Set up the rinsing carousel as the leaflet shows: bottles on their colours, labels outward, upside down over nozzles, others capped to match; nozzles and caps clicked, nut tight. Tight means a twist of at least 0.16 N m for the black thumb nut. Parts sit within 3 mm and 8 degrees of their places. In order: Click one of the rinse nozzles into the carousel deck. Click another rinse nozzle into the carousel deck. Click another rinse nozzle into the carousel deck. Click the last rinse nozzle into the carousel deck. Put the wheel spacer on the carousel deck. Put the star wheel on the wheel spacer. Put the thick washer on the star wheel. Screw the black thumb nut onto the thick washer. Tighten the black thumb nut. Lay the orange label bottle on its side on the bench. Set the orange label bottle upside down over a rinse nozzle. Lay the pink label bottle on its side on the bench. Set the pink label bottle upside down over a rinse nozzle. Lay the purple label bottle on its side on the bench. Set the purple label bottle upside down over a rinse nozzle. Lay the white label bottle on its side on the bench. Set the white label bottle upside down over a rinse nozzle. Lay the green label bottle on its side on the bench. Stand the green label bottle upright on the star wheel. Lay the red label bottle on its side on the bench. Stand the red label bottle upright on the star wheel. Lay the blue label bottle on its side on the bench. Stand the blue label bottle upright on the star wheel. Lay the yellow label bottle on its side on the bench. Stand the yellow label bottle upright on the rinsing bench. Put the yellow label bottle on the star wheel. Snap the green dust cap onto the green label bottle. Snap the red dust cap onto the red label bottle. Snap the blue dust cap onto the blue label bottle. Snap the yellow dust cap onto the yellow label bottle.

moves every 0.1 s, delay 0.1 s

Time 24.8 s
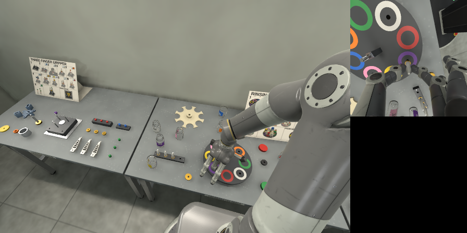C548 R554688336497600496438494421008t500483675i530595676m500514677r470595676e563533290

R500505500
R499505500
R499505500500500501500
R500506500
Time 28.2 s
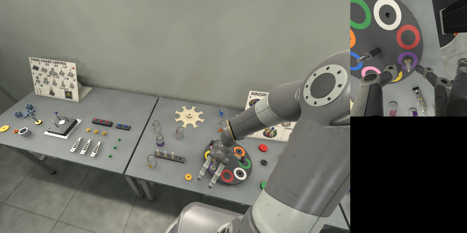C548 R553688336496600496440494421033t500471675i530622659m500527678r470622659e563533290

R457486515499493500500
R450495517500492500500
R447500517500492500500
R447501517500493500500
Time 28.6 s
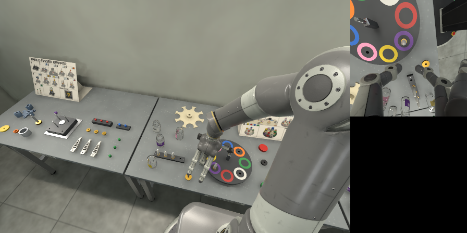C548 R536681342497600495448494415033t500471675i530625657m500527678r470625657e557532291

R447502518500493500500
R447502518501493500500
R449503517501493501500
R454504515500494501500
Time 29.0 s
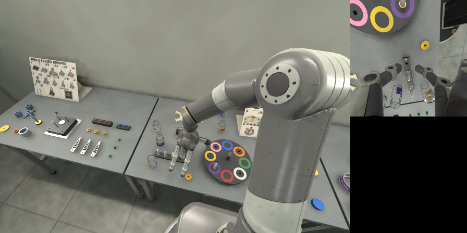C548 R513682350498600494458494410033t500471675i530625657m500527678r470625657e548537301

R467507511500496501500
R481510506501497500500
R492508503
R497503501
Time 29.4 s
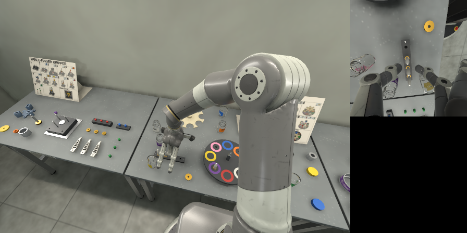C548 R498685355499600494464494407033t500471675i530625657m500527678r470625657e542543309

hold
R500500500
hold
hold
R501512500t500502500m500499500e496505506
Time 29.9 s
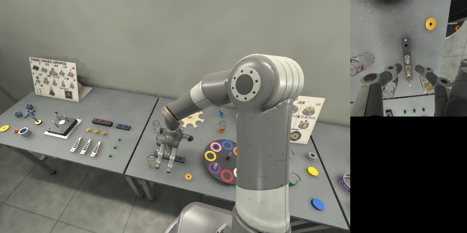C548 R497686355498600495465495407033t500471675i530625657m500527678r470625657e542544310

R501524500t500504500m500496500e494512513
R500526501e494513515
R500521501t500504500m500496500e495511512
R500514499t500504500m500496500e496508508
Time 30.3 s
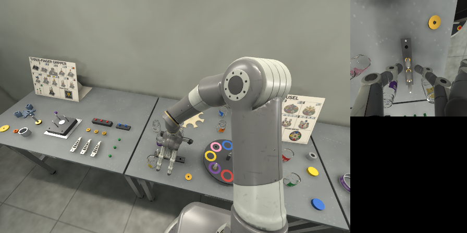C548 R497694355498600495465494407028t500474675i530625657m500524678r470625657e540548314

R500508499t500504500m500496500e498504504
R501504500t500504500m500496500e499501502
R501501500t500504500m500496500
Rt500504500m500496500
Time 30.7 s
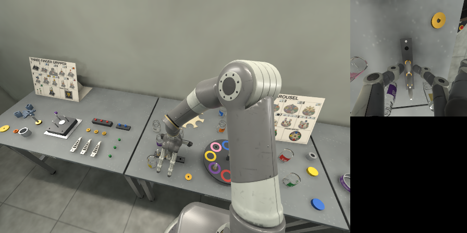C548 R497699356498600495465495407019t500478675i530625657m500520678r470625657e538550317

Rt500504500m500496500
Rt500504500m500496500
R500498500t500504500m500496500
R502486500500502500500t500502499i500499501m500495498r500499501
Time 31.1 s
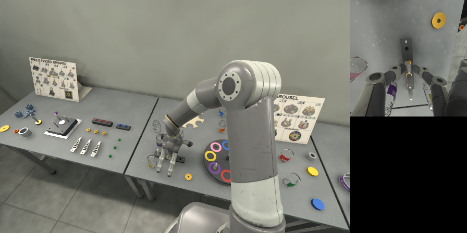C548 R497699356498600495465495407012t500481676i530625657m500516678r470625657e538550317

R507474501500504500500t500509496i500496503m500484493r500496503
R524472505500507501500t500515493i500493506m500475487r500493506
R541477508499510501500t500517492i500493506m500474487r500493506
R553486511499511500500t500517492i500492506m500474487r500492506
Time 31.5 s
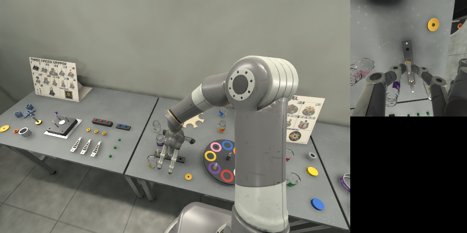C548 R502690357498600496459495409008t500483675i530621660m500514677r470621660e543545311

R557492512500510500500t500517493i500492506r500492506
R558495512500510500500i500492506r500492506
R559496512499510500500i500492505r500492505e522498493
R559496512499510499500i500492505r500492505
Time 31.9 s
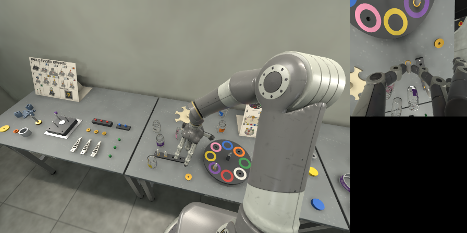C548 R526685361496600496445494417008t500484675i530612667m500514677r470612667e555541306

R558496512500510499500
R556498512500509500500i500493504r500493504
R551501510500508500500
R534507507500506499500
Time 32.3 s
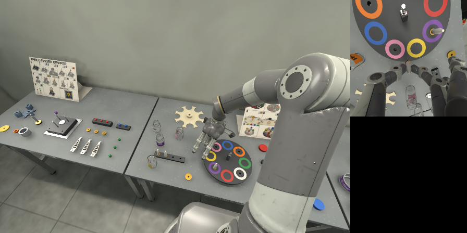C548 R552684367495600496433494426008t500484675i530604672m500514677r470604672e565542304

R516511504i500496502r500496502
R505509501
R502504500
R501500500501501500500
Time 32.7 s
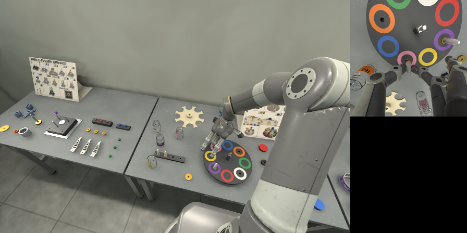C548 R562687368496600495429494430008t500484675i530599675m500514677r470599675e570545306

R500500500i500498501r500498501
hold
hold
hold
R501500501497500502500
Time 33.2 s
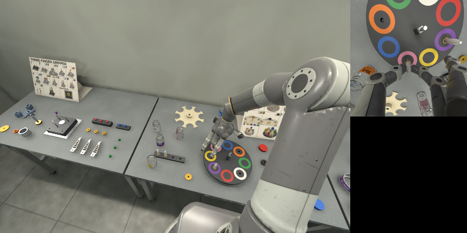C548 R562688369496600496428494430008t500484675i530597676m500514677r470597676e570545306

R503501504492500507500
R504502506490500510500
R503504504494500507500
R500505501498500503500
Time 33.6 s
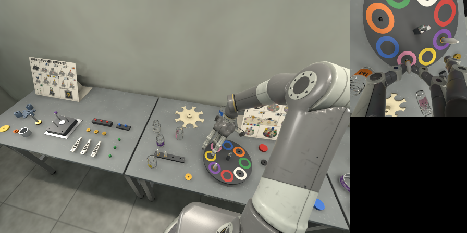C548 R562688370487598487430482431008t500484675i530597676m500514677r470597676e575550309

R499505499
R500506500
R501506500
R500507499
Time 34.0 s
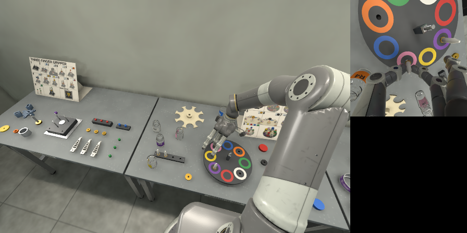C548 R563690370484598485430479432008t500484675i530597676m500514677r470597676e577552311

R499509499
R499511499
R499513498
hold
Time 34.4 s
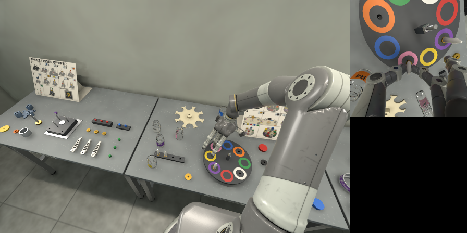C548 R563691371485598486430479432007t500484674i530597676m500514676r470597676e578553312

R500500501500500500500
R499500501
hold
hold
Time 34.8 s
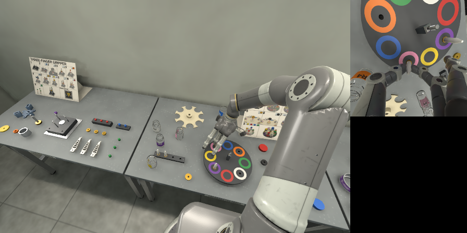C548 R563690371484598486430479432008t500484675i530597676m500514676r470597676e578553311

hold
hold
hold
R500503500
R499506500
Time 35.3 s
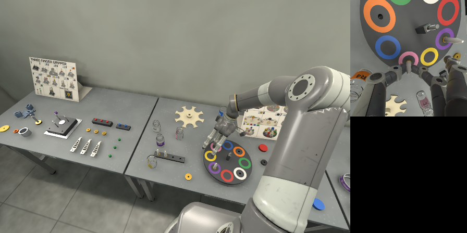C548 R563691371485598486430479432008t500484675i530597676m500514676r470597676e578553312

R499507500
R500509499
R500511499
R500511499
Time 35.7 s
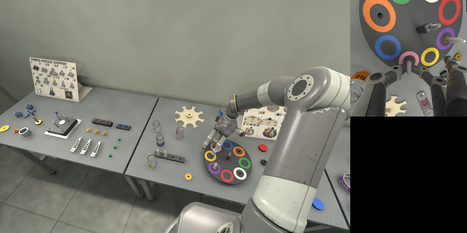C548 R563692372485598486430479432007t500484674i530597676m500515676r470597676e578553313

R500501501
R500500500
R500502500
hold
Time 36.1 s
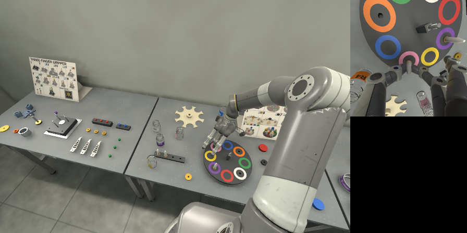C548 R563691371484598485430479432008t500484675i530597676m500515676r470597676e578553312

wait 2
R500502499
R500501499
R500499499
R500498499
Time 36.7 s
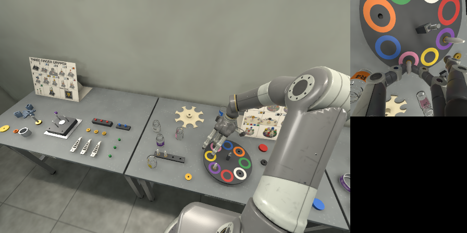C548 R563691371484598486430479432008t500484675i530597676m500515676r470597676e578553312

R500497500
hold
hold
hold
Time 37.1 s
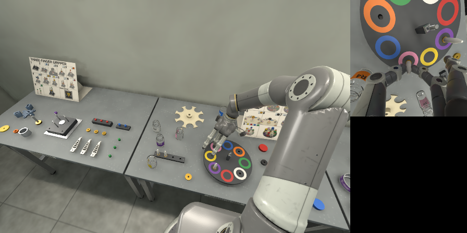C548 R563690371485598486430479432008t500484675i530597676m500514676r470597676e578552311

hold
R499500499502500498500
R497501498506500494500
R497503497506500493500
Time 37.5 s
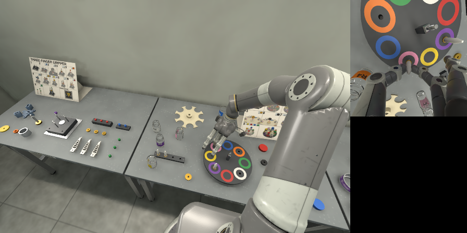C548 R563690371487598488430482431008t500484675i530597676m500514676r470597676e577552311

R498504498503500496500
R500506500
R501507501
R500509500
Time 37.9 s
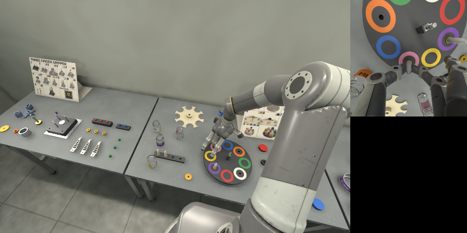C548 R562691371492599492429489431008t500484675i530597676m500514676r470597676e573549310

R500511500
R500511499
R500510499
hold
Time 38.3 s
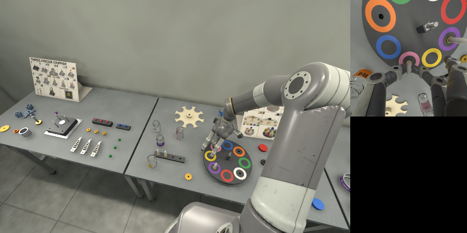C548 R563692371492599493429489431007t500484674i530597676m500515676r470597676e573550311

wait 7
R501505501500500500500
R501501501501500500500
R501500500505500500500
R501500498509500499500
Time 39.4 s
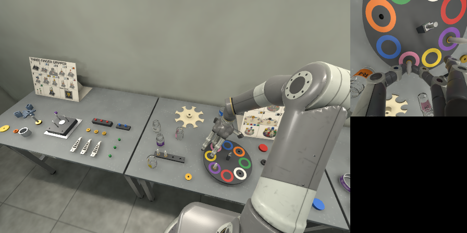C548 R563691371492599494429490430008t500484675i530597676m500515676r470597676e573549310

R500500497510501499500
R500500497509501499500
R500500498506500499500
R500500499503500500500
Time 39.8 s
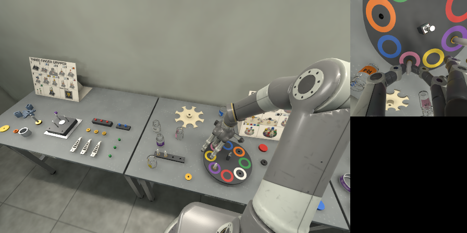C548 R562691369494600507428500430008t500484675i530597676m500514676r470597676e572545305

hold
hold
hold
R500501501
R499501500
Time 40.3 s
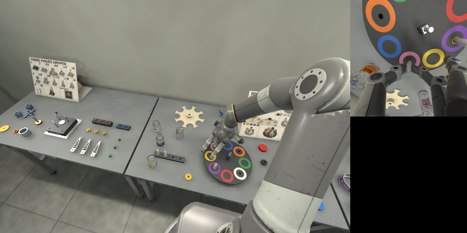C548 R562691369493599508428501430008t500484675i530597676m500514676r470597676e572544304

R499502500
hold
R500503500
R500505500
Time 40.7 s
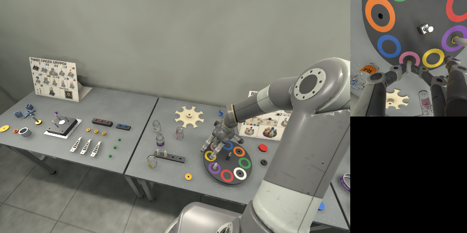C548 R562691369494599508428501431008t500484675i530597676m500514676r470597676e572544304

R500507500
R500509500
R500508500
hold
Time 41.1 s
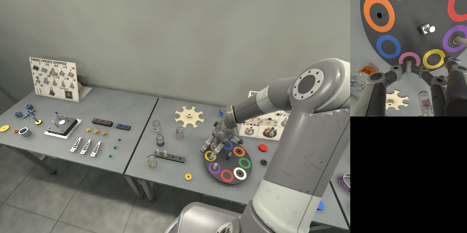C548 R562693369493599508428501430008t500484675i530597676m500514676r470597676e572545305

hold
R500500501
hold
hold
